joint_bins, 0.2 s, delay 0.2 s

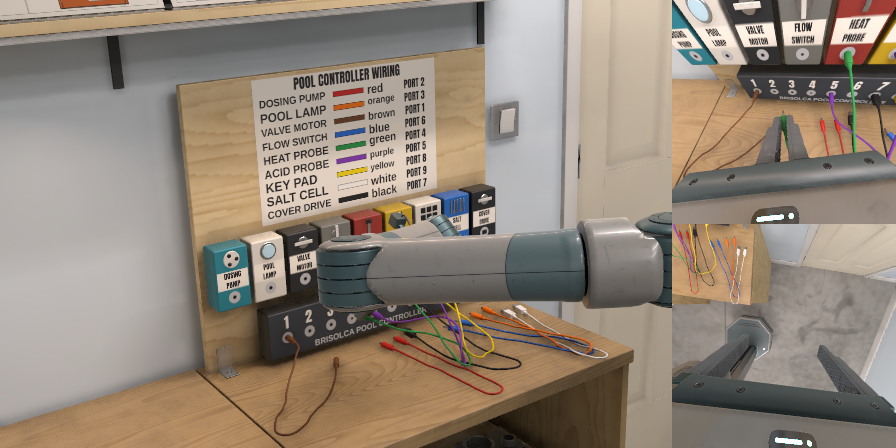R joints -9 135 42 93 -41 108 -147, 423 -378 559, 0 0 -100, 0 -100 0, 128. L joints 87 53 -98 117 37 -76 88, 707 324 126, 69 18 -70, 24 -97 -1, 11. Torso joints 666. Base. Camera -643 1184 783, 82 -49 -29, -53 -85 -5

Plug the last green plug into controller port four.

128 127 127 130 128 127 129 255 118 118 128 115 119 134 132 11 130 128 128 128
